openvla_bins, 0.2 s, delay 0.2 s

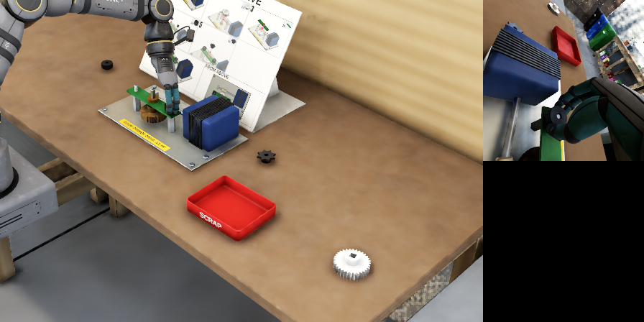R -163 -128 1849, -2 81 59, 21 58 -79, 23, tips 13 21 104, 21 57 106, 5 56 105. Base. Camera 1058, 2 -81 -58

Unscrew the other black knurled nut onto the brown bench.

129 128 127 130 58 78 21 128 128 128 128 128 128 128 128 128 128 128 128
